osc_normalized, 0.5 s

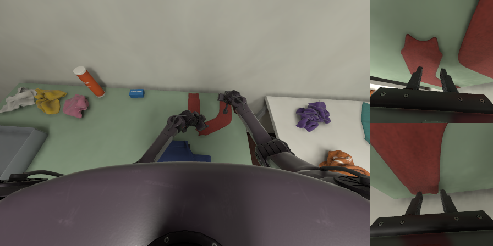R 692 -280 38, 61 -8 -79, 14 99 0, 40. L 490 -131 37, 27 -55 -79, 90 44 0, 40. Base. Head 0 62. Camera 120 -2 743, 47 0 -88, 0 -100 0

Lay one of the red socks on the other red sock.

[-0.010, 0.007, -0.085, -0.012, 0.003, -0.001, 0.27, 0.001, 0.012, -0.090, 0.000, 0.000, 0.000, 0.27, 0.000, 0.000, 0.000, 0.000, 0.000]
